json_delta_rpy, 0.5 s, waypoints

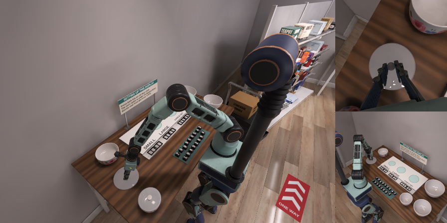R 451 399 32, 22 21 -95, 69 -73 0, 24. Base. Camera -58 672 944, 46 -63 -62, -81 -59 1

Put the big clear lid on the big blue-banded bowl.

{"arm": {"position": {"x": 12.4, "y": 2.6, "z": 39.5}, "rotation": {"roll": 0.0, "pitch": 0.0, "yaw": -1.0}, "grip": 0.10}}
